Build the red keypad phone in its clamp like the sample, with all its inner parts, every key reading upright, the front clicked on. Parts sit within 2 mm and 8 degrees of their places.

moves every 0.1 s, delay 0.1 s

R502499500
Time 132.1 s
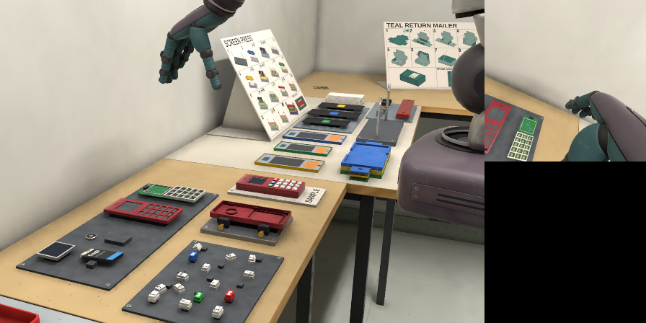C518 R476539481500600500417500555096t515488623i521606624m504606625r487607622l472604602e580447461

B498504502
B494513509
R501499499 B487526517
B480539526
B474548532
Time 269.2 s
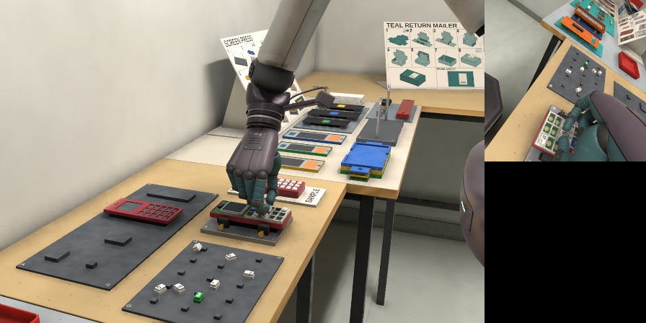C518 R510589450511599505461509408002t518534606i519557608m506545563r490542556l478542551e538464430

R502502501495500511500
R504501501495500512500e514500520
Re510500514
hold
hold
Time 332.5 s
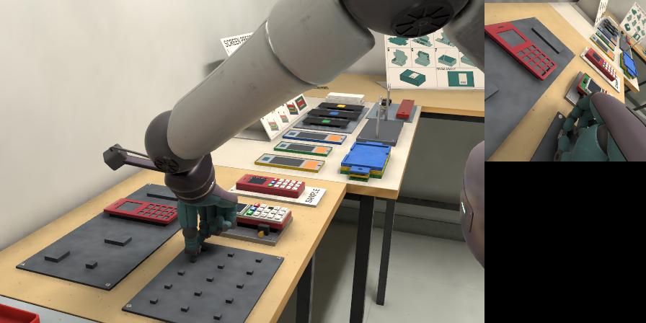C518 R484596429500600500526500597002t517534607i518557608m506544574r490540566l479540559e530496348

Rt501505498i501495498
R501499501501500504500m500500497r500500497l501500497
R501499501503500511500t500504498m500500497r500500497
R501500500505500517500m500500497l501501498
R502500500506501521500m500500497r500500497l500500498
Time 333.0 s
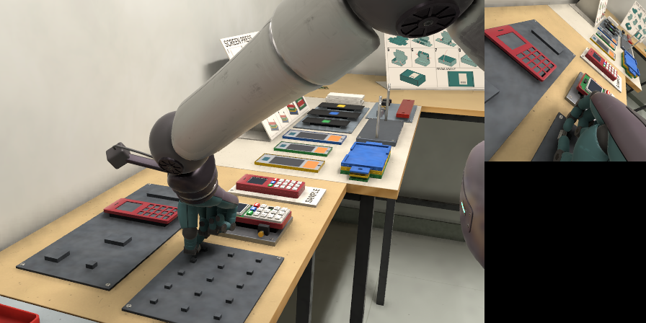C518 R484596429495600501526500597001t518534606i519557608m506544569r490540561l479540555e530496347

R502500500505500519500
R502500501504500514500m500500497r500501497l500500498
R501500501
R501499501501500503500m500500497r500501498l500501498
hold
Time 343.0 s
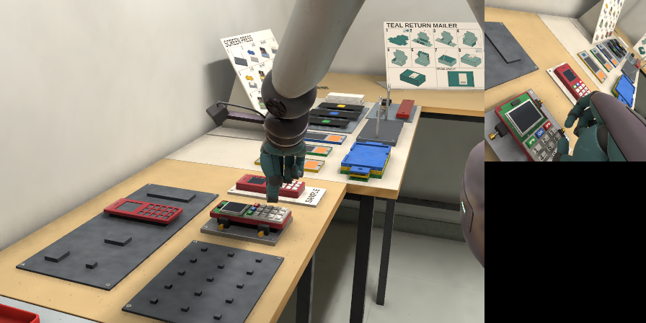C518 R513585455500600499497501600007t518531606i518563608m507544574r490540565l479538559e532471368

R496493502500456501500
R495493502500455501500
R493493502500454501500
R492493502500453502500
R490494502500452502500
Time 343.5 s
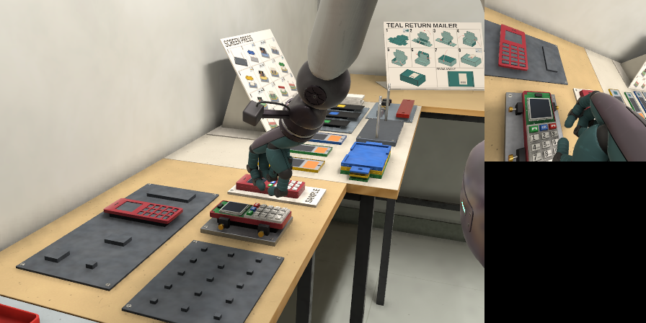C518 R511583455501600500442501582007t518531606i518563608m507544574r490540566l479538559e541455393

R490495503499451502500e536487577
R490497503499451501500e535494571
R491498504499451501500e531500564
R492499504499451501500
R493499504500452501500
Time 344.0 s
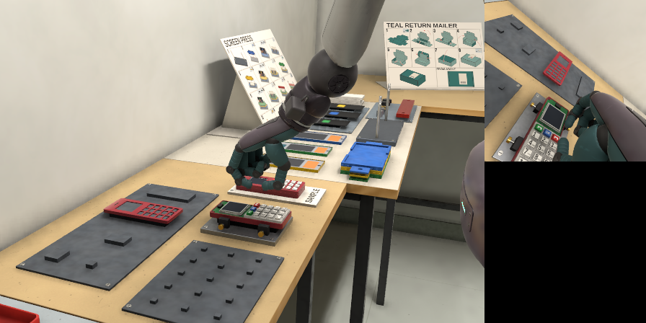C518 R506582456500600500405500531007t518531606i518563608m507544574r490540566l479538559e553449421

R494500504499453500500
R495501503499455500500
R496501503499457499500
R496501503500458499500
R497501503500460499500
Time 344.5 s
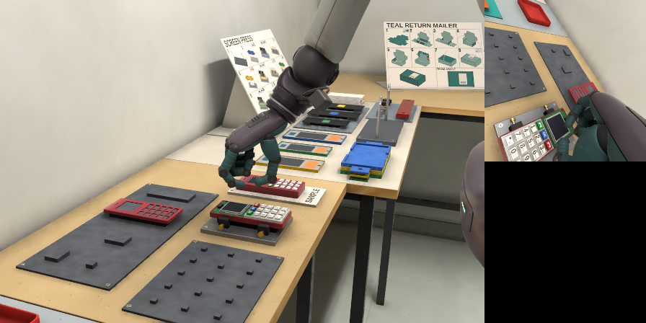C518 R503582457499600500404499471007t518531606i518563608m507544574r490540566l479538559e556453434

R496501502500462500500
R496501502500465500500
R497501502500471500500
R497504501500478500500
R499505500499485499500
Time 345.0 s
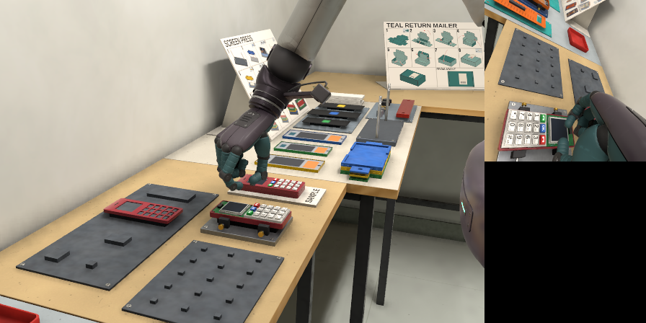C518 R501582458500600500428500431007t518531606i518563608m507544574r490540566l479538559e550459438

hold
R500502500500496500500
hold
hold
hold
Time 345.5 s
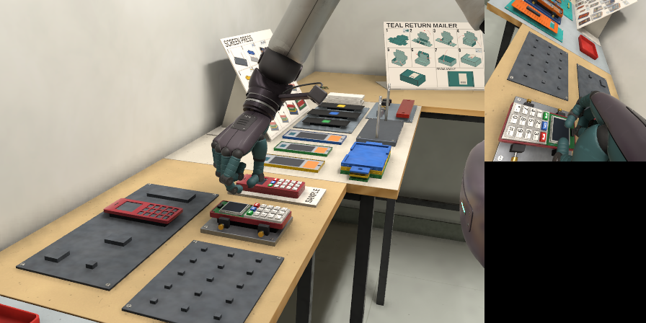C518 R501584458500600500435500424007t518531606i518563608m507544574r490540566l479538559e547462440

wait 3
R500499499
hold
hold
Rt500499502i500501502
Rt500493509i499510511m499501512
Rt501480517i500526517m498512533
Rt500468516i503534513m499541546
Rt498467507i505528504m501554535
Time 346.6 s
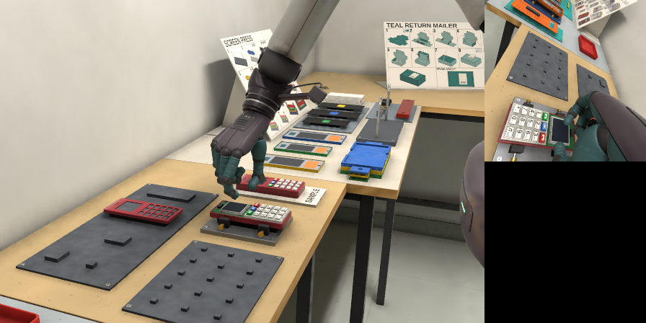C518 R500584458500600500435500424024t518522617i517576621m506545591r490540566l479538559e547462439

Rt497479500i506513499m502542516
Rt497490498i504506499m501526502
hold
hold
R495499500500498500500t500512501i500488500m500489499
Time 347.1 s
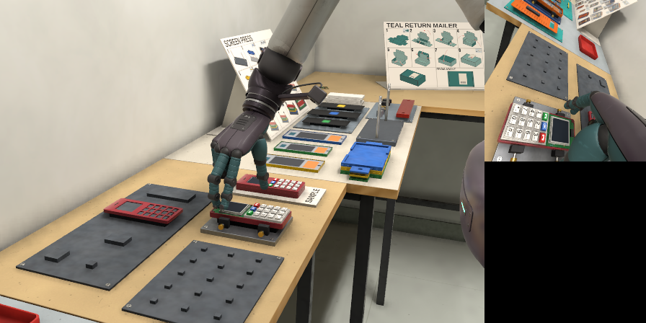C518 R500583458500600500435500424096t515488623i524604625m506605626r490540566l479538559e547462439

R487498500500495500500t500515502i500488501
R472498501500492500500t500514501i500489500m500489500
R459499502500489500500t500501500i500501500m500499500
R444499503500487500500t500505500i500498500m500496500r500500498l500501499
R434499503500486500500t500502500i500496500m500495500r500500501l500501500
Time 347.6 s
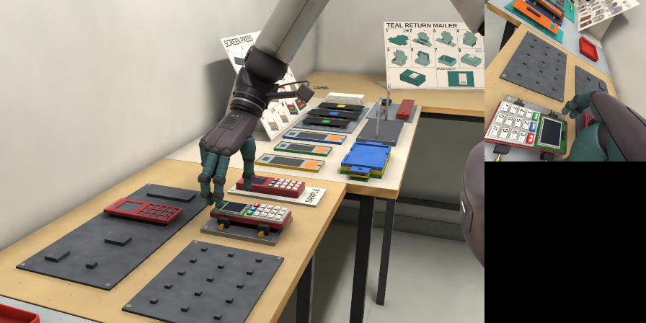C518 R494583458500600500440500420074t515503625i524592626m506593625r490540566l479538559e544465439

R428499503500485500500i500496500r500500501e465543504
R427499503500486500500t500499500i500501500m500499500r500500501
R434500503500486501500t500505500i500499500m500498500r500500499l501500499
R444501503500488501500t500499500i500500499m500499500r500501500l501500500
R460505502500491501500t500503500i500497500m500497500r500500499l500500499
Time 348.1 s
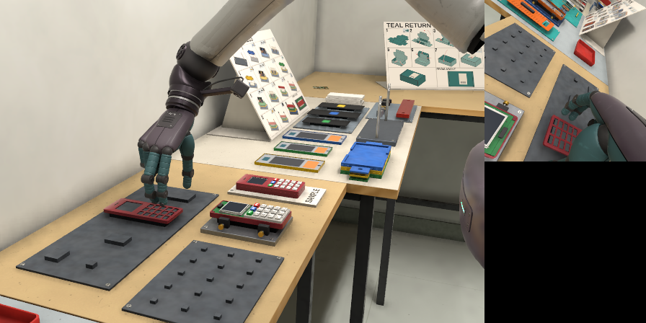C518 R468583460501600499456500410068t515506625i524590626m506589625r490540566l479539559e531480440

R475508501500494501500t500497499i500501500m500499500r500500501l500500501
Rt500503500i500498501m500498500r500500499
Rt500499500i500499500m500501500r500500501
R499501500i500499500
hold
